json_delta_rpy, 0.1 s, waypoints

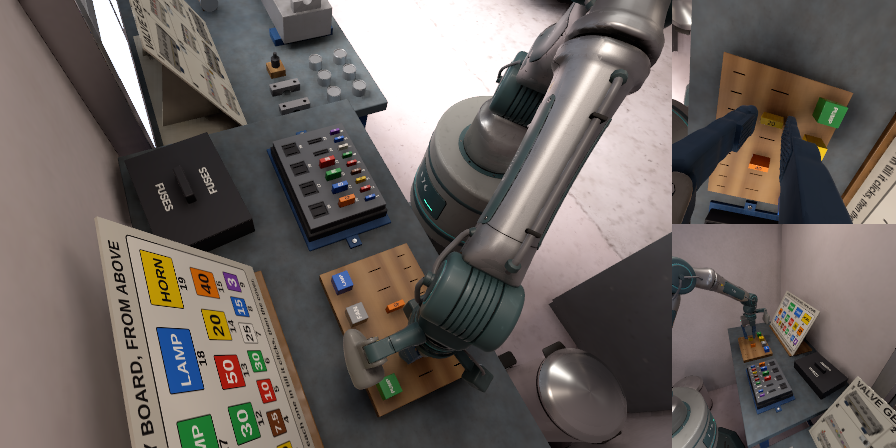R 419 400 912, 0 0 -100, 99 14 0, 34. Camera 602 475 1524, -19 -45 -88, -96 26 7

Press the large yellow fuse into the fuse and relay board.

{"arm": {"position": {"x": -1.2, "y": 0.4, "z": -8.0}, "rotation": {"roll": 0.2, "pitch": -0.5, "yaw": 0.0}}}
